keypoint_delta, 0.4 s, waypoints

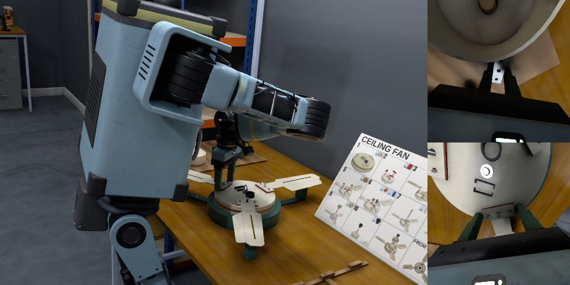R 71 581 1261, 0 100 0, -49 0 -87, 74. L 142 647 1677, 0 100 -1, 94 -1 -34, 23. Base. Camera 668, 2 34 94, 100 -6 0

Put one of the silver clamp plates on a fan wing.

R509457488500499501500500501 L494477464488500504511500497 B500500500
